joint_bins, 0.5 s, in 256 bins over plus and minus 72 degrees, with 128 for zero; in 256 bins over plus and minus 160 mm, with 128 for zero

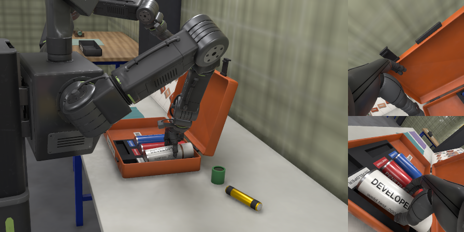R joints 126 10 -145 117 -52 0 161, 410 24 59, 4 -1 -100, 16 99 0, 45, tips 11 11 105, 20 68 105, 4 69 105, -8 36 47, -18 35 43. L joints -22 129 36 109 101 -57 45, 518 270 304, 0 0 -100, -100 0 0, 81, tips 13 11 103, 20 -89 104, 5 -90 105, -8 -33 56, -18 -32 50. Torso joints 665. Base. Camera -178 -1089 607, 44 84 -32, 89 -45 5

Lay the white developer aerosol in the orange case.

120 132 132 123 144 135 109 96 128 128 128 128 128 128 128 128 128 128 128 128 128 128 128 128 128 128 128 128 128 128 255 128 128 128 128 128 128 128 128 128 128 128 128 128 128 128 128 128 128 128
